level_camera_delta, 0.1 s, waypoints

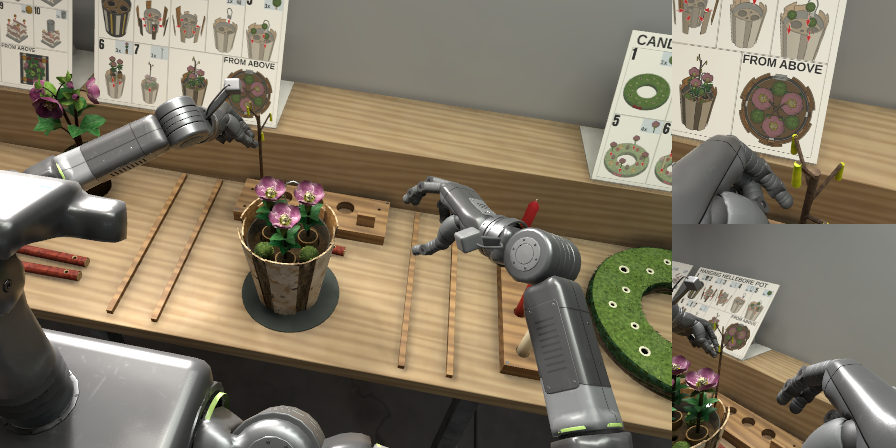R 162 621 592, -53 79 31, -8 -41 91, 66, tips 15 6 124, 24 87 125, 7 87 125, -10 40 66, -21 39 60. L -130 717 903, 60 77 22, 34 0 -94, 6, tips 15 -31 124, 15 -62 125, 6 -44 74, -10 -40 66, -21 -39 59. Base. Camera 1796, 4 73 68, 100 -6 0

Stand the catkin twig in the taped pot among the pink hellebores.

R501500500500500500499t500500500i500499500m500500500r500500500l500500499 L508510502500501500498t500499501i500502500m499500500r500499498l501500500 B500500500
